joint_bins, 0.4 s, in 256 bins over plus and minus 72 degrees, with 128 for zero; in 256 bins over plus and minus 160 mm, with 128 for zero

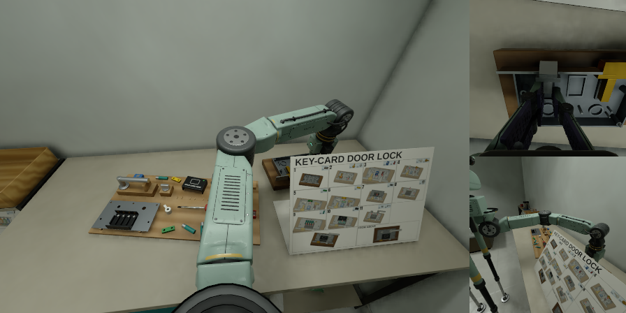R joints 2 95 91 71 -89 -89 101, 749 -380 825, 11 1 -99, -10 100 0, 12. Torso joints 611. Base. Camera 239 -9 1348, 74 -8 -66, -10 -99 0

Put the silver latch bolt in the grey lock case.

128 127 128 128 129 129 128 0 128 128 128 128
